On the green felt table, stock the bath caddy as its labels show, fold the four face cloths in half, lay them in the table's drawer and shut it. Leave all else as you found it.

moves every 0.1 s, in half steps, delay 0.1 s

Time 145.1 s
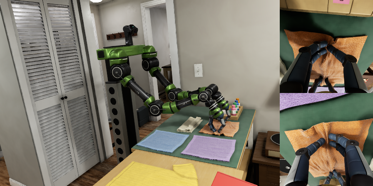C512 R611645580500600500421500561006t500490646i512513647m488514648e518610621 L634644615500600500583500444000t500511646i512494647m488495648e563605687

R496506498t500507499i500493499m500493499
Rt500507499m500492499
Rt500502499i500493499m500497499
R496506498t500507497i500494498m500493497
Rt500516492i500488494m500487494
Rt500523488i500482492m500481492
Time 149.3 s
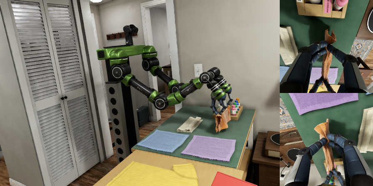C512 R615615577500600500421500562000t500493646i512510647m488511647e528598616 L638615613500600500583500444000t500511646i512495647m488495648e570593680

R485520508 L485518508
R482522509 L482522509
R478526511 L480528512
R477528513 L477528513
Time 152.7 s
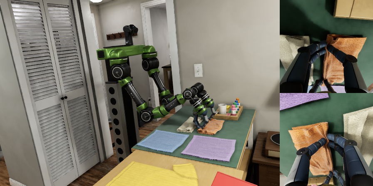C512 R590642595500600499421500562007t500488645i512512646m488512647e501624630 L613642630500600500583500444006t500512645i512489647m488490647e548621700

R488502505t500493500i500505500m500505500 L488500505t500505500i500494500m500493500
R487502507t500489500i500511500m500511500 L487500507t500510500i500489500m500489500
R487500507t500491500i500509500m500510500 L486500506t500510500i500490500m500490500
R484500510i500508500m500508500 L485500508
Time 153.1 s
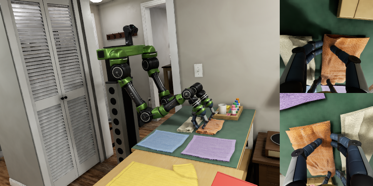C512 R588642596500600499421500562031t500475645i512523647m488524647e499624631 L611642632500600500583500444030t500524646i512477647m488477646e547622701

R481500510 L482500509i500495500
R478500511t500499500 L481500510
R478500511 L478500511
R478498511 L477498513
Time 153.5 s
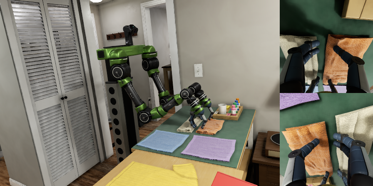C512 R585642598500600499421500562036t500473645i512526647m488526647e497626632 L608642633500600500583500444036t500527645i512474647m488474646e545623703

R478494511 L477494513
R477490513 L479488514
R477484513 L480482512
R477476513 L477476513
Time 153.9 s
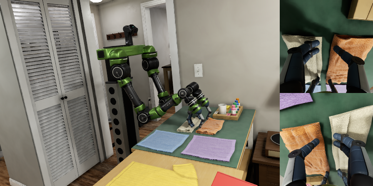C512 R581640600500600499421500562036t500473645i512526647m488526647e495627633 L605639636500600500583500444036t500527645i512474647m488474646e544624705

R475470514 L475470514
R471470516 L470470518
R467474519 L467474519
R475484514 L475484514
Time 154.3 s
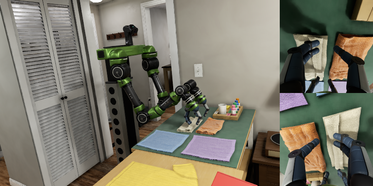C512 R577635603500600499421500562036t500473645i512526647m488526647e494627634 L600635639500600500583500444036t500527645i512474647m488474646e542625706

hold
hold
hold
hold
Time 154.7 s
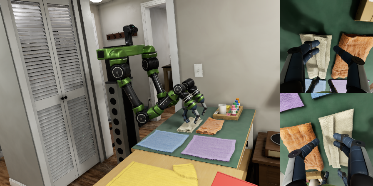C512 R576634604500600499421500562036t500473645i512526647m488526647e493628635 L599634639500600500583500444036t500527645i512474647m488474646e542625706

hold
R495504504t500496500i500504500m500504500 L491504500t500504500i500496500m500496500
R494510508502500501500 L487508500501498503500t500506500i500494500m500494500
R492516511504498502500t500496500i500504500 L482514500
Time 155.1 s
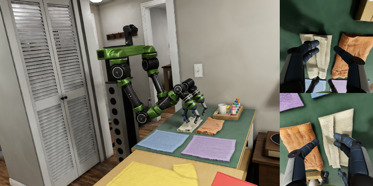C512 R576635605499600500421500562042t500470646i512529647m488529647e493628635 L598635640499600500583501444044t500531646i512470647m488470646e541626706

R491520513504498505500m500502500 L480518499503498504500
R489526512504498505500 L479522501503498504500
R489528512504498505500 L479526501504496505500
R489530508 L484528501
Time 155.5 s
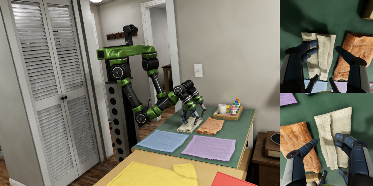C512 R574639607497600502420496560045t500468645i512531647m488530647e491629636 L595638640497600502584504446048t500533645i512468647m488468646e540626707

R492530507504498502500 L487530500503498504500
R494528503 L491526500
R495522502 L493522501
R496514500 L496514500
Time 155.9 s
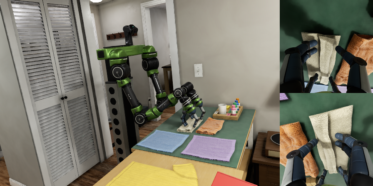C512 R574643608496600503420495560045t500468645i512531647m488530647e489629637 L594642640496600503584505446048t500533645i512468647m488468646e539627709

hold
R496504498 L498504499
hold
hold
hold
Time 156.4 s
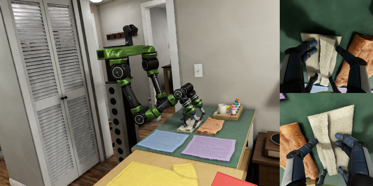C512 R574643608496600503420495560045t500468645i512531647m488530647e488630637 L594643640495600503584505446048t500533645i512468647m488468646e538627709

R496502500 L496502500
R495504502 L495502502
R494504503 L492504503
R495506502
L496504500
R496506498 L498504499
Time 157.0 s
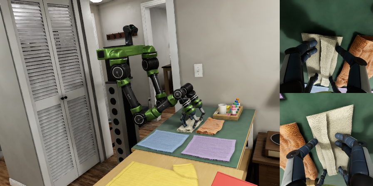C512 R573644609496600503420495560045t500468645i512531647m488530647e487630637 L593643641496600503584505446048t500533645i512468647m488468646e538628710

R496506498 L498504499
R496506498
R498506499
L498502499
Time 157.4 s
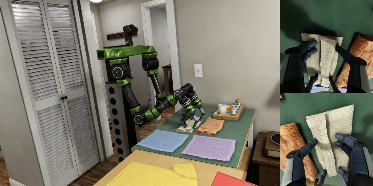C512 R573644608496600503420495560045t500468645i512530647m488530647e487630637 L593644641495600503584505446048t500533645i512468647m488468646e538628710

L498504499
hold
R496504498
hold
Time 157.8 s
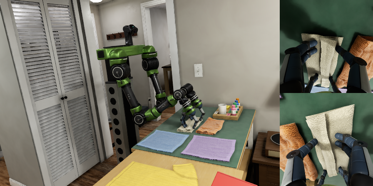C512 R573645609496600504420495560045t500468645i512531647m488530647e487630637 L593644641495600503584505446048t500533645i512468647m488468646e538628710

hold
L496504498
hold
hold
Li500499500
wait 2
L498502499
R498506499501500503500 L498504499502500501500
R498506499503500504500 L498504499503500504500
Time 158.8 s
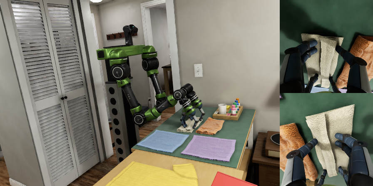C512 R573645609495600504420494560045t500468645i512531647m488530647e487630637 L593644641495600503584506446048t500533645i512468647m488468646e538628710

R498504499503500506500 L498504499504500505500
hold
R496506498
L498506499m500499501
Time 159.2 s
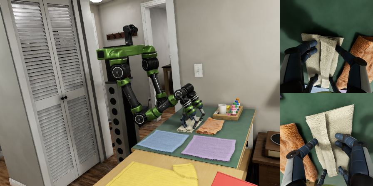C512 R573645608493600505420492560045t500468645i512531647m488530647e489629636 L593644641493600504584508446048t500533645i512468647m488468647e539627709

Li500498500
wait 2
L496504500i500499500m500500499
hold
R496508500t500497500i500503500m500504499 L496506500t500503501i500497500m500498500
R493508501 L495506502t500504500m500497500
R492506503t500494501i500506501m500507500 L492506503t500506500i500494500m500494500
R489506503t500494501i500506501 L492504503t500507500m500494500
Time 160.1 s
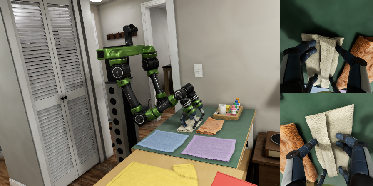C512 R573645609494600505420492560051t500466645i512534647m488535646e488630637 L593644641494600504584508446054t500536645i512464646m488465646e538627709

Rt500491500i500508500m500508500 L492504503t500508500i500493500m500493500
R490506502t500492500i500507500 L492504503t500508500m500494500
R492506503t500490500i500508499m500507500 L492506503t500509500i500493500m500493500
R492506503t500490500m500502500 L492504503
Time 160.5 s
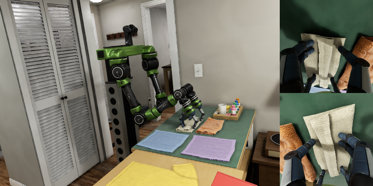C512 R572645610493600505420492560063t500461645i512541647m488541646e487630637 L592644642493600504584508446066t500541645i512459646m488459646e538628710

R492506503t500488500i500507499m500502500 Lt500509500i500494500m500494500
R492506503t500489500i500503500 L495504502i500495500m500495500
R492506503t500488500m500503500 L495506502t500509500i500494500m500497500
R492506503t500490500m500503501 L494506503m500501500
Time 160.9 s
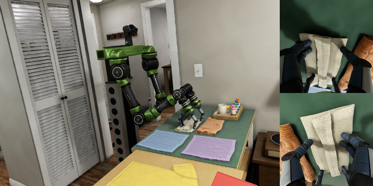C512 R570645610494600505420492560075t500452645i512546646m488543646e486630637 L591644642493600504584508446078t500547645i512452646m488453646e537628710

R493506501i500499500 L495504502
Lt500502500i500499500m500501500
Rt500502500i500497500m500497500 Lt500492500i500506500m500505500
Rt500510500i500493500m500492499 Lt500484499i500512500m500510500
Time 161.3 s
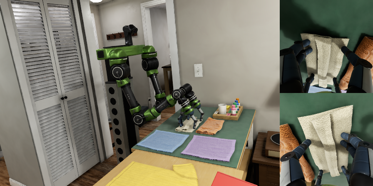C512 R570645611494600505420492560076t500451645i512544646m488544647e486630638 L591644642494600504584508446074t500546645i512453646m488457646e537628711

Rt500516499i500489500m500488499 Lt500479498i500516499m500513499
Rt500516499m500489499 Lm500511499
Ri500493500 Li500510499m500509499
Rt500509499i500492499m500492499 Lt500493500i500509500m500509500
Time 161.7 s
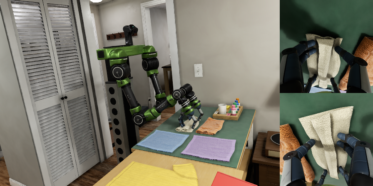C512 R570645611493600505420492560051t500465644i512535646m488533646e486630638 L591645642493600505584508446043t500528643i512467646m488469646e537628711

Rt500505500m500494500 Lt500497501i500506500m500506500
Ri500495500
Rt500501501 Li500503500
Ri500498500 Lm500502500
Ri500498500
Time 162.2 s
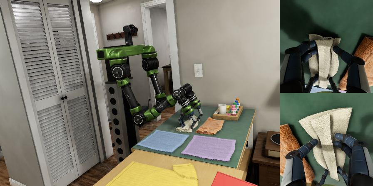C512 R570645611493600505420492560043t500468645i512529646m488528646e486630638 L591645642493600505584508446037t500526645i512471647m488473646e537628711

L498504499
Ri500499500 Lt500501501i500500501m500500501
hold
Rt500500501
Li500501500m500501500
hold
Rm500499501
R496500498t500499500i500501501m500501501 L498498499t500502500i500499500m500499500
R496494498m500502501 L498492499i500501500
R496484498i500502500m500503500 L498482499t500506500i500497500m500496500
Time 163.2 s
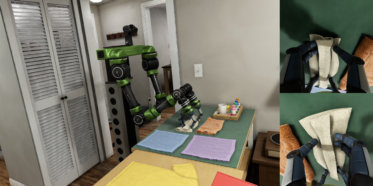C512 R570644611493600505420491560044t500468646i512530647m488528647e486630638 L591644642493600505584508446038t500527645i512471646m488473646e537628711

R498474499t500501500i500501500m500502500 L498474499t500503500i500499500m500498500
R498468499i500500499 L496468498t500503500i500499500m500498500
R498466499t500502500i500498500m500499500 L496468498t500500501i500501500m500500501
R496470498t500503500m500497500 L496470498m500501500
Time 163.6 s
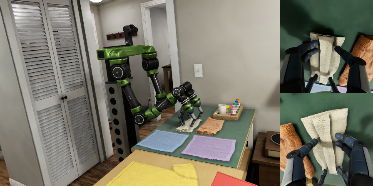C512 R570639611493600505420491560044t500469646i512530646m488530647e489629637 L591639642493600505584508446043t500531645i512470646m488471647e538627709

R496476498t500501500i500500501m500499500 L498476499t500499500m500501500
R496484498i500499500 L498482499
R498490499
Ri500499500
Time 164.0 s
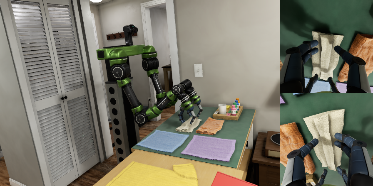C512 R570636610493600505420491560042t500470646i512529647m488529647e490629636 L591636642493600505584508446042t500530645i512471646m488471647e539627707

hold
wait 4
R496504498
L496502498
hold
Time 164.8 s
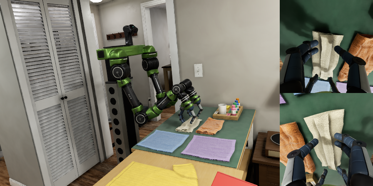C512 R570636611493600505420491560042t500470646i512529647m488529647e490629636 L591636642493600505584508446042t500530645i512471646m488471647e539626707

R498502499
hold
L498502499
Rt500502500i500498500m500498500 Lt500499500i500501500m500502500
R494502499t500504499i500497499m500497499 L495502502t500495500i500505500m500505500
R488502498499500497500t500501500i500499500m500499500 L490502502498500499500
R479502498497500496500t500505499i500496499m500496499 L483502502497500496500t500499500i500501500m500501500
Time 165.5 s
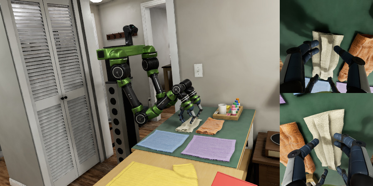C512 R570636611493600505420492560037t500472645i512527646m488527646e490629636 L590636643493600504584508446035t500526645i512474646m488475647e539627708

R471502499497500494500t500500501i500499500m500500501 L478502502496500495500t500494499i500505499m500506499
R467504499497500494500m500499500 L473504504497502494500t500499500i500501500m500501500
R464506499495500493500t500499500 L470506505495502493500t500493499i500505499m500505499
R462508498495500493500 L470508505494502490500t500501500i500500501m500499500
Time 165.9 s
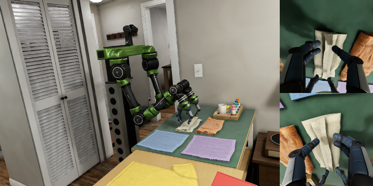C512 R564636610497600502420497560036t500473646i512525646m488526646e484631638 L586636643497600501584503446026t500522645i512478646m488479646e536628711

R462510498493500492500 L469512507492500489500
R462516500492500489500 L472516506492502489500t500503501
R465520502490500488500 L476520508492502489500
R471524503492500489500 L481522506494502490500
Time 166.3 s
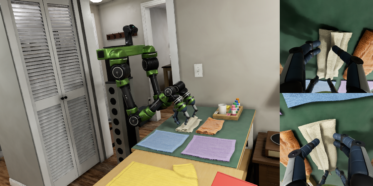C512 R559638611503600498420503560035t500473645i512525646m488526646e475633641 L582638644503600497583496445030t500524645i512477647m488477646e531631717

R480526503 L487522504
R487526502 L492522503
R493524501 L496520500
R496518500
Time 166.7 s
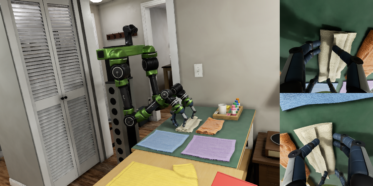C512 R557642611505600496420507560035t500473645i512525646m488526646e468634643 L581642645506600496583493445031t500524646i512477647m488477646e528632721

L498508499
hold
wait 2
R498504499 L496504498
R498508499 L496506500
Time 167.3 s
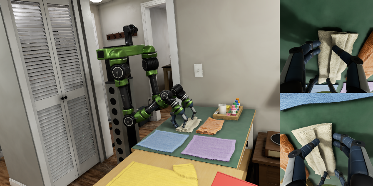C512 R557643611505600496420507560036t500473645i512525646m488526646e468634643 L581643645505600496583493445031t500524646i512477647m488477646e528632721

R499512497 L495508502
R499512497
R497510496
hold
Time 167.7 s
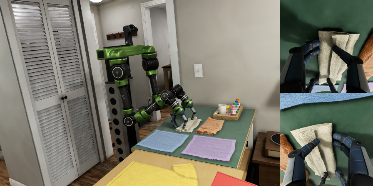C512 R557644611505600496420507560035t500473645i512525646m488526646e467634643 L581643645506600496583493445031t500525646i512477647m488477646e528632722

R496506498t500499501
L496504498
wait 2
L498504499
L498506499
hold
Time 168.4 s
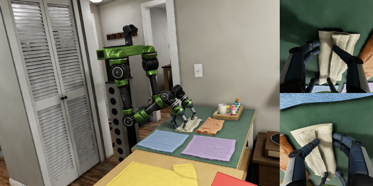C512 R557645611506600496420507560035t500474645i512525646m488526646e467634643 L581644645506600496583493445031t500525646i512477647m488477646e528632722

Rt500498500
Lt500500499
hold
Rt500498501
hold
hold
Lt500499501
L499504497
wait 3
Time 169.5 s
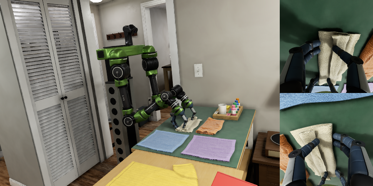C512 R557645611506600496420507560036t500473646i512525646m488526646e467634643 L581644645506600496583493445030t500524646i512477647m488477646e528632722

Rt500497501 L496506498
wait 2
Rt500500501i500499500m500499500 Lt500498500i500503499m500501500
Rt500505500i500496500m500496500 L498504499t500495500i500506499m500504500
Rt500506499
Rt500506499i500496500m500496500 Lt500497500i500505500m500504500
Rt500503499i500496500m500496500 L496506500t500500499i500504500m500504500
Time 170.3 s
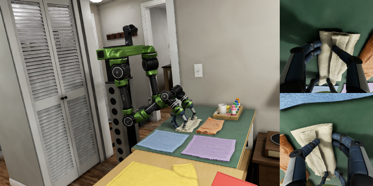C512 R557645611506600496420507560030t500475646i512522646m488523646e467634643 L581644645506600495583493445025t500523646i512481646m488480646e528632722

Rt500501500i500496500m500496500 Li500504500m500504500
Ri500496500m500496500 L496504500i500505500m500504500
Ri500496500m500496500 Lt500501500i500505500m500504500
Ri500496500m500496500 Li500505500m500504500
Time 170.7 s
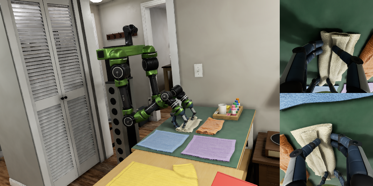C512 R557645611506600496420507560025t500476646i512518646m488518646e467634643 L581644645506600495583493445022t500524645i512485647m488484646e528632722

Ri500496500m500496500 L498504499i500506500m500505500
Ri500496500m500496500 Lm500505500
Ri500496500m500496500 L498506499i500506499m500505500
Rt500501500i500495500m500496500 Li500507499m500505500
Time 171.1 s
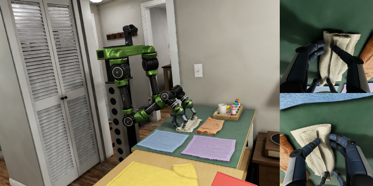C512 R557645611506600496420507560021t500476646i512514646m488514646e467634643 L581644645506600496583493445018t500524645i512490647m488489647e528632722

R496506498i500495500m500496500 L498504499m500505500
Ri500495500m500495500 Li500506500m500505500
Ri500495500m500495500 Li500506500m500506500
Ri500495500m500495500 Li500506499m500506499
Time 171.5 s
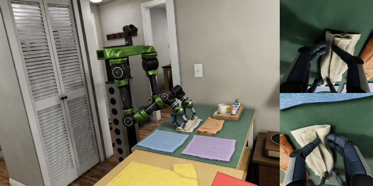C512 R557645611506600496420507560016t500476646i512509647m488508647e467634643 L581644645506600496583493445013t500525645i512495648m488494647e528632722

Ri500494500m500495500 Lt500498500i500504498m500503499
Ri500494500m500495500 L498506499t500489497i500509495m500508496
Rt500501500i500494500m500494500 Lt500481493i500514492m500513493
Rt500506499i500495498m500495498 L498504499t500479492i500516492m500515492
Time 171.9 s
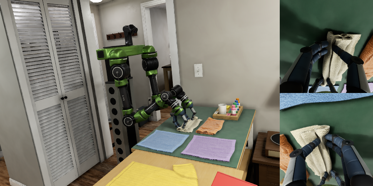C512 R557645611506600496420507560012t500475646i512504647m488505647e467634643 L581644645506600495583493445006t500522644i512499646m488499646e528632722

Rt500515495i500489494m500490494
Rt500523491i500484491m500485491 L498504499
Rt500521491i500485491m500486492
Rt500518492
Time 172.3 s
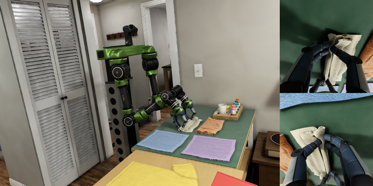C512 R557645611505600496420507560001t500482644i512500645m488499644e467634643 L581644645506600496583493445000t500519643i512502645m488501645e528632722

Ri500486492
Rt500518493
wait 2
R499494497 L498496499
R500482496 L499484497
R503470495 L503472495
R504462493m500488494 L505462494t500484493i500512493m500513493
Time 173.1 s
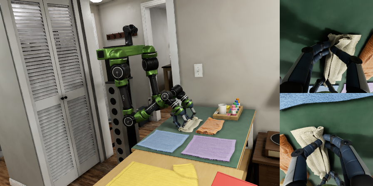C512 R557643611505600496420507560000t500482644i512500645m488499644e469634643 L581643645506600496583493445000t500518643i512502645m488501645e528632721

R505454494 L508454493
R506450492 L508450493t500484494
R509444491 L509446491
R510442489 L510444489
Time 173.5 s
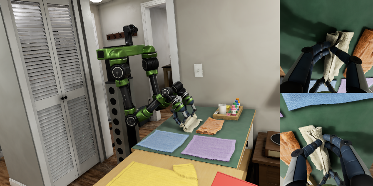C512 R559634610506600496420507560000t500482644i512500645m488499644e475633641 L583634644505600496583493445000t500518643i512502645m488501645e531630715

R511442488 L513442489
R514442487 L513442489i500513493
R514444487 L514444487
R514446487 L514446487
